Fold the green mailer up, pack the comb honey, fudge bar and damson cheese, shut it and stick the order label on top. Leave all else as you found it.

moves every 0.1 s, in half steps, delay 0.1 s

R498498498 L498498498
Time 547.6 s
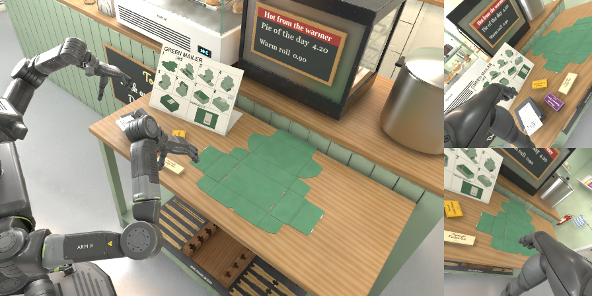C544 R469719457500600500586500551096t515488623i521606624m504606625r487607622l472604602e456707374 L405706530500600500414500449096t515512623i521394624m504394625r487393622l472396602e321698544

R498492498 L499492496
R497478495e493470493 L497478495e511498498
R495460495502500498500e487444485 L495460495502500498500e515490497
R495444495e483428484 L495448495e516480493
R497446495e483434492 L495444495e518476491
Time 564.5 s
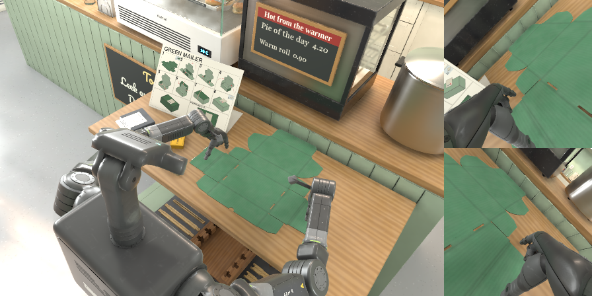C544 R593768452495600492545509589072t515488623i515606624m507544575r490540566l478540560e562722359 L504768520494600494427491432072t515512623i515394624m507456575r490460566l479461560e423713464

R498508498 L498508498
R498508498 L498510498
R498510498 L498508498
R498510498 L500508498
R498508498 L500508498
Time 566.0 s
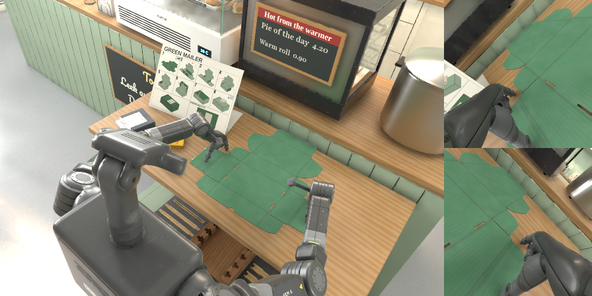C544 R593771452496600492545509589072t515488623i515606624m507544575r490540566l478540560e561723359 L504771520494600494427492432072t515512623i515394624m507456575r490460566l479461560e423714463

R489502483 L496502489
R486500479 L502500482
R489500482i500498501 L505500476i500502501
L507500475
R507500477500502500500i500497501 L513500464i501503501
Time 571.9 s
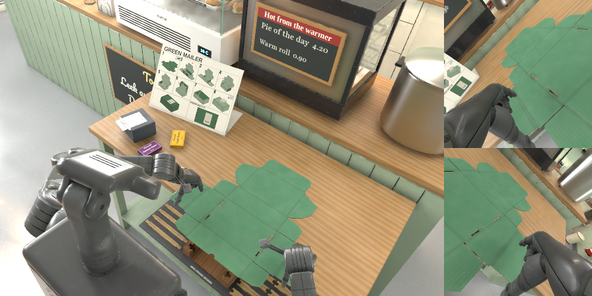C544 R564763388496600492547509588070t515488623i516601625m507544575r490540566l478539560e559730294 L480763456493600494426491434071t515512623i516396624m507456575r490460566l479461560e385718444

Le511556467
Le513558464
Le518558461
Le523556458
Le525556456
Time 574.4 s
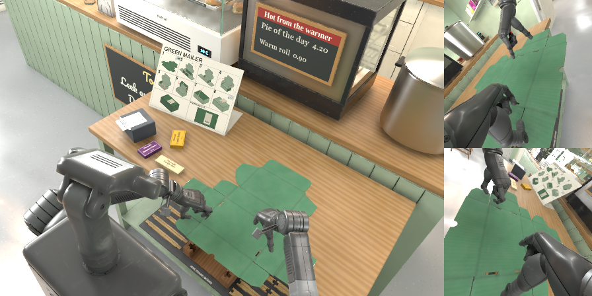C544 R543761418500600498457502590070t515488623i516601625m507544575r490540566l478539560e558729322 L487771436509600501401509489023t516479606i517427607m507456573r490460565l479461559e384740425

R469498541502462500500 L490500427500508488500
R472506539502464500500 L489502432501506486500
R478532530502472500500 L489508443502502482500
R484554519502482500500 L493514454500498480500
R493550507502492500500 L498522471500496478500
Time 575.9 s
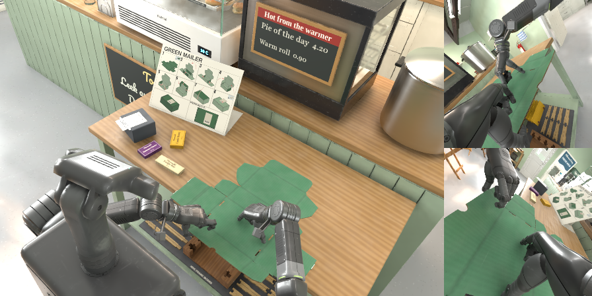C544 R535772429500600501431500573074t515486622i514606623m507544575r490540566l478539560e552731337 L493768424529596504406529484030t517485608i516423607m507456575r490460566l479461559e380749411

Rt501503501i502504499 L537452550499476506500t499498498
Rt501504501i502502500 L542466555500474502500t499497498
R501520494500498502500i502500500 L545480558500474500500
Ri503499501 L547496561500476500500
Rt501505502i503498502 L541510557500480500500
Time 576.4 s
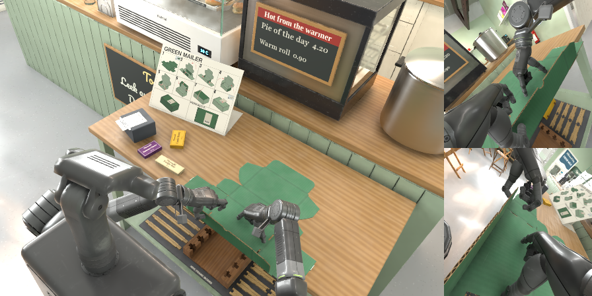C544 R535772429501600500431501573076t515486622i514610622m507544575r490540566l478539560e552730337 L502760437525597509410526465029t517484607i516423607m507456575r490460566l479461559e396751416

Ri503497502 L527512538502488500500
Rt501506502i503496502 L513504517502494500500t498498499
Ri503495502 L503500505
Ri503495502 Lt498499499
Ri503494502
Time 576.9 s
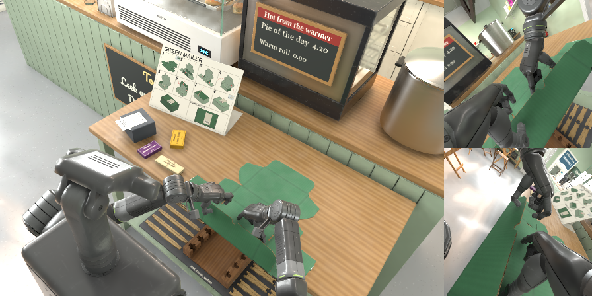C544 R535772429501600500431500573075t515486623i515609622m507544575r490540566l478539560e552730337 L507762443524597511413526458028t516482606i516423607m507456575r490460566l479461559e403751416

Rt501507502 L491498492500508502500
Ri503493503 L473492474499522506500
L455494460498532512500t498500500
Rt500508502i502492503 L443502458495536513500t499501500
Ri502491503 L438510465495536513500
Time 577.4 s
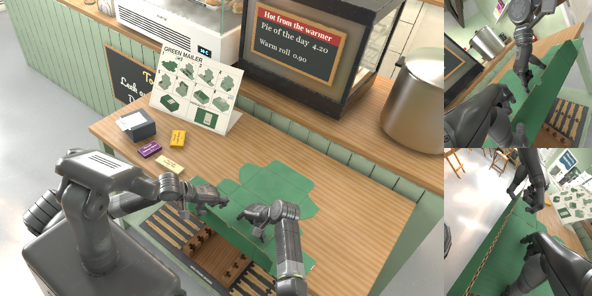C544 R535772429501600501431500573075t516486622i516608623m507544575r490540566l478539560e552730337 L500760437520598507407521472027t515482606i516423607m507456575r490460566l479461559e398749419

Ri502491503 L431516478498536512500t500501500
Rt500509502i502490503 L440514502498532508500t500501500
Ri502489503 L461504531497528504500t501501500
Rt500509502i502488503 L488494547498528500500
Rt500507502i502487504 L515490546499530496500
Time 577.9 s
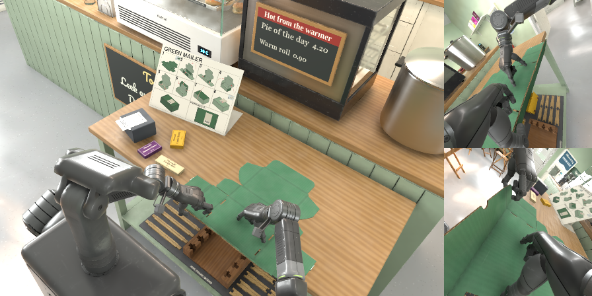C544 R535772429501600501431500573074t515486622i516607623m507544575r490540566l478539560e552730337 L487763437515599500401515498028t516483607i516423607m507456575r490460566l479461559e383740425

Rt500506501i502486504 L532488535500534492500
Ri502485504 L540488523498534491500
L541490510498536491500
L543490499496536491500
L544488486496536489500
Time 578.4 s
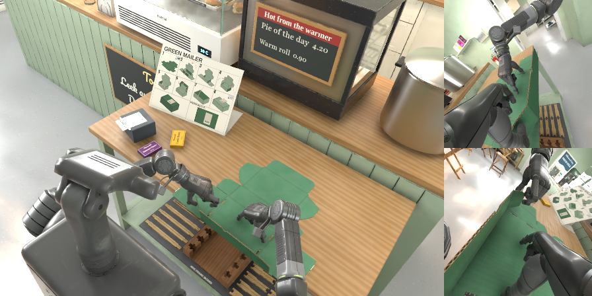C544 R535772429500600501431499572074t515486622i516605624m507544575r490540566l478539560e552730337 L495760443521598494406522527029t516484607i516423607m507456575r490460566l479461559e391736432

L542488476496536489500
L535490466496536491500
Ri501486503 L529490459495536493500
Rt499507501 L522494451495536493500
L513496446495536493500
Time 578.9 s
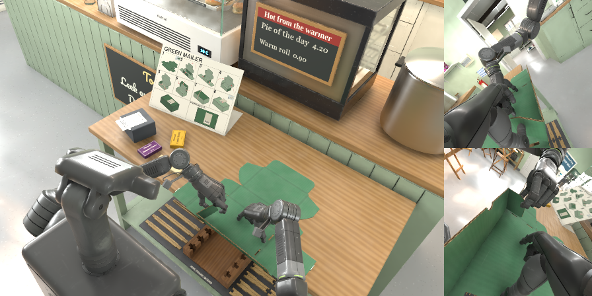C544 R535772429500600501431499572074t515486622i516605624m507544575r490540566l478539560e552730337 L504758436525595483422531554029t516484607i516423607m507456575r490460566l479461559e403736434

L506502440493536493500
L500506441493534493500
L498492471495526497500
L501458525500514502500
Ri501487504 L505444575505500505500
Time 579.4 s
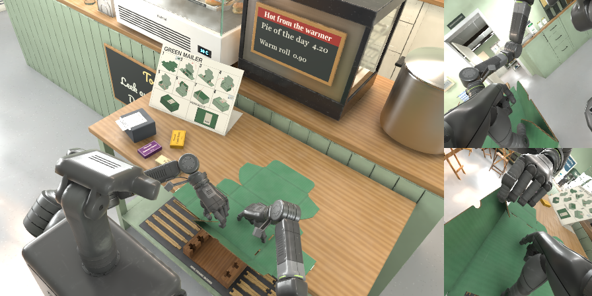C544 R535772429500600501431499572073t515486622i516605624m507544575r490540566l478539560e552730337 L504756424524593471441537572029t516483607i516423607m507456575r490460566l479461559e410738433

L509460598508490510500
L507484606510484512500
Ri500487503 L507502607512480513500
L507516607514480513500
Ri500488503 L507522607514478513500
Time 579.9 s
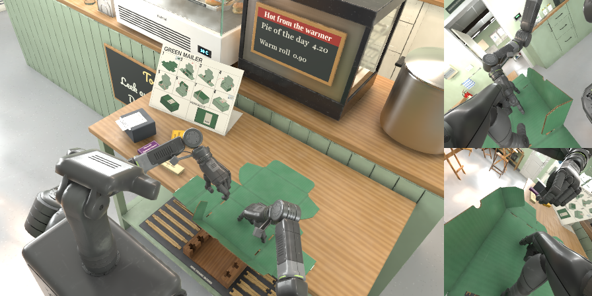C544 R535772429500600501431499572073t515486622i516603624m507544575r490540566l478539560e552730337 L506751450518596481431526567029t516483607i516423607m507456575r490460566l479461559e417727441

Rt499506502 L507530604516478511500
L509544598518476510500
L512564582521474508500
Ri501490502 L513584568521472506500
L512576543518478504500
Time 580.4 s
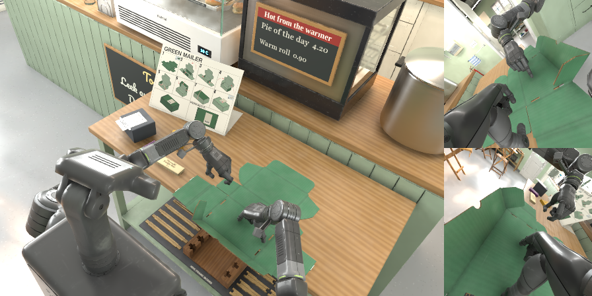C544 R535772429499600502431498572073t515485622i515602625m507544575r490540566l478539560e551731337 L507762475511599497416511554029t516483607i516423607m507456575r490460566l479461559e424720444

L506542520
Rt499507501
hold
Ri500488503
hold
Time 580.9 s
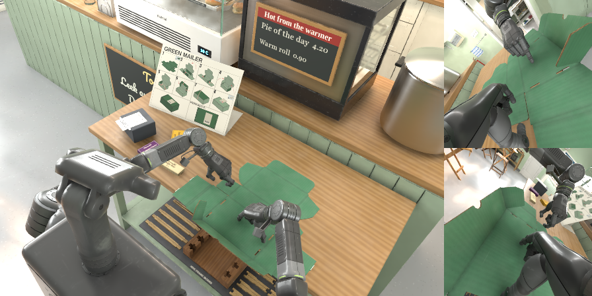C544 R535772429500600501431499572073t515486622i515604624m507544575r490540566l478539560e552731337 L508770479510599504413507548029t516483607i516423607m507456575r490460566l479461559e426722442

Rt499507502
L502500498
hold
Rt499507502
Ri501489502
Rt499507501
L502498500
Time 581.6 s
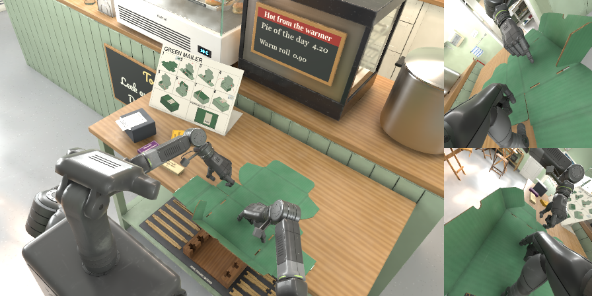C544 R535772429499600502431499572073t515486622i515603624m507544575r490540566l478539560e551731337 L508770479510599504413507548029t516483607i516423607m507456575r490460566l479461559e426722442

hold
Ri501488503
hold
hold
hold
hold
hold
hold
hold
hold
hold
hold
hold
hold
hold
hold
hold
Ri500488503
hold
hold
hold
hold
hold
hold
hold
hold
hold
hold
hold
hold
Ri501488503
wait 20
Ri500488503
hold
hold
hold
hold
hold
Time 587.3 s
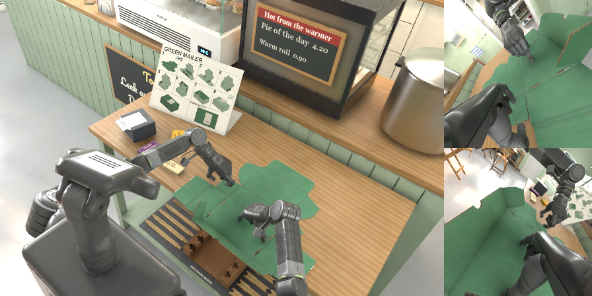C544 R535772429500600501431499572072t515486622i515603624m507544575r490540566l478539560e552730337 L508770479510599504413507548029t516483607i516423607m507456575r490460566l479461559e426722442

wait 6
Ri501488503
L508508502500502500500
L517520506500506500500
L524526505500508500500
L518524502
L515516495502502500500
L514508491
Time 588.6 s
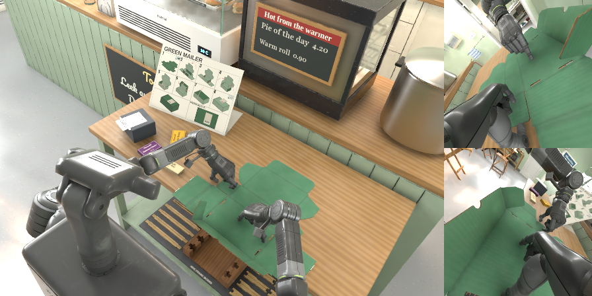C544 R535772429500600501431499572072t515486622i515603625m507544575r490540566l478539560e552730337 L512775480510599503415507551029t516483607i516423607m507456575r490460566l479461559e433720441

L513498488
L513488488
L512474490
L515460489t501497499
L518454483
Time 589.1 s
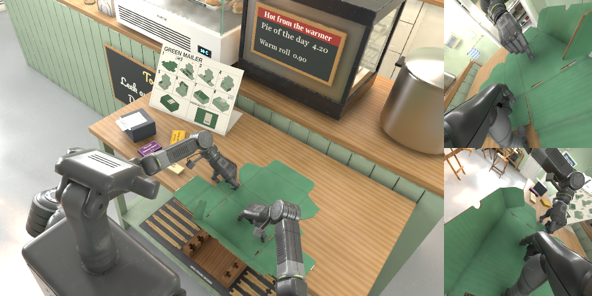C544 R535772429500600501431499572072t515486622i515602625m507544575r490540566l478539560e552731337 L513773479510599504415506552031t515486608i516423607m507456575r490460566l479461559e434720441

L523454478t501496498
L528458475
L533464470t502495497
Ri501490502 L520478484498502498500
L492500511500502492500
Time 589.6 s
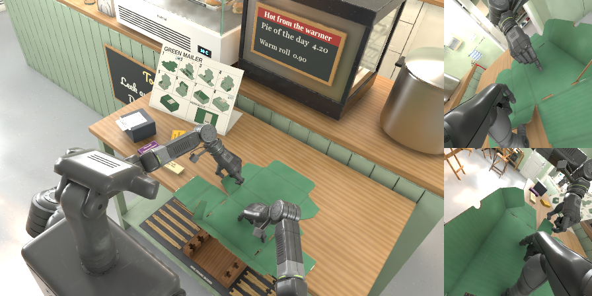C544 R535772429500600501431499572072t515486622i515602625m507544575r490540566l478539560e552731337 L517762476510599505415506552029t516484607i516423607m507456575r490460566l479461559e434718442

L468530536500502488500
L465558544503502484500t500501500
Ri501488503 L478564528502502488500t499503501
L497554505
L517528487500500498500
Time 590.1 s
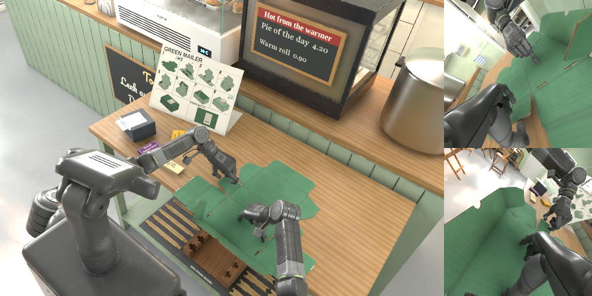C544 R535772429500600501431499572072t515487622i515603624m507544575r490540566l478539560e552730337 L513771482519598505417513554027t517482606i516423607m507456575r490460566l479461559e432720442

L525510479
L530488473e504500499
L535464468
L540450465
L545452460
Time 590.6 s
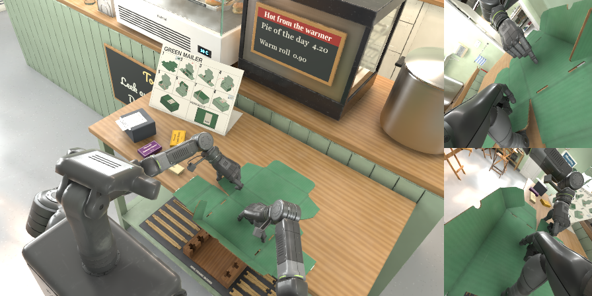C544 R535772429500600501431499572072t515487622i515603624m507544575r490540566l478539560e552730337 L519771476520598506417514554029t516483607i516423607m507456575r490460566l479461559e434721440

L552466454
L557488450
L557510450
L552532454
R502512492 L526518475
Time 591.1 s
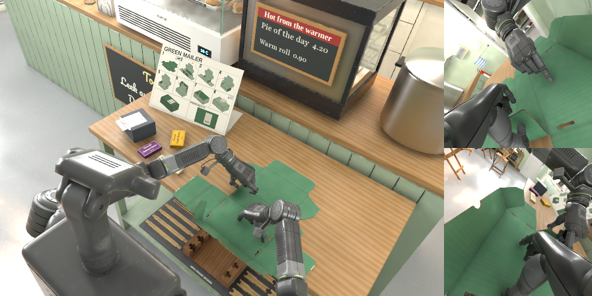C544 R535772429500600501431499572072t515487622i515603625m507544575r490540566l478539560e552730337 L532766465520598506417514554029t516484607i516423607m507456575r490460566l479461559e440721437

R502494492 L490474508498500502500
R501470494 L463428533
R499442496t500501501 L456410538
R496440497t501497501i500505499 L464426525
R496466497t501496500i499512497 L482460511
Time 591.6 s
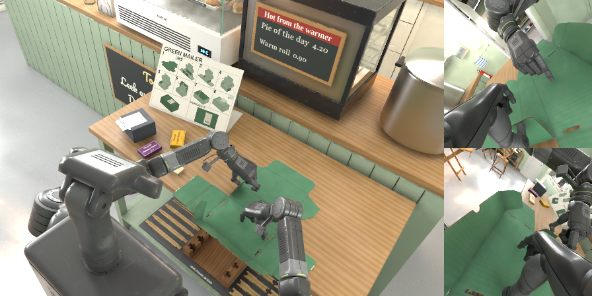C544 R536766429500600500431500572061t514492623i516592627m507544575r490540566l478539560e553729337 L530758467519598505417514554029t516483607i516423607m507456575r490460566l479461559e438719440

Ri499512497
R500498498
Ri500503499
hold
hold
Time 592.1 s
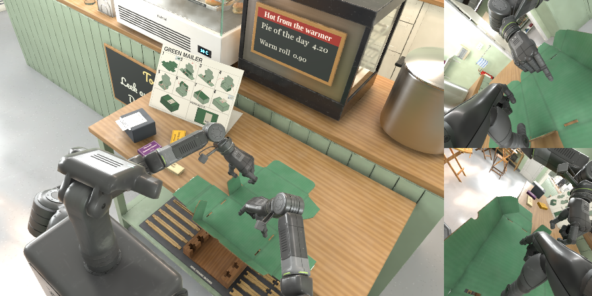C544 R536762428500600500431500572072t515488623i515605624m507544575r490540566l478539560e554727337 L528753469519598504417514554029t516483607i516423607m507456575r490460566l479461559e436717441

L496496497
hold
L496498499
hold
hold
